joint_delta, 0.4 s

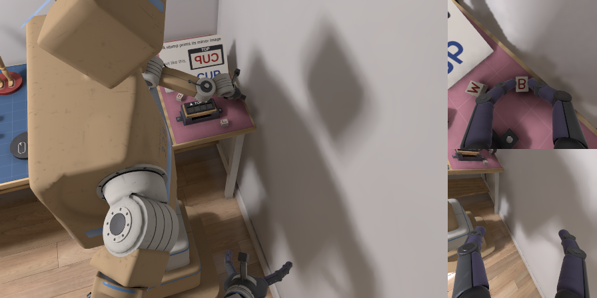R joints -53 48 48 141 -57 1 126, 254 -320 258, 55 53 -64, 82 -51 27, 126, tips 0 -74 146, 0 74 147. L joints 15 17 -32 70 31 -62 138, 461 399 25, 41 44 -80, 73 -68 0, 18, tips 0 17 146, 0 -18 147. Torso joints 643. Base. Camera 57 -499 1090, 22 51 -83, 95 -30 6

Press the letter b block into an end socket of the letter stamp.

R500499501500500500500500 L460537510601488477463482t500469482i500543471 B500500500
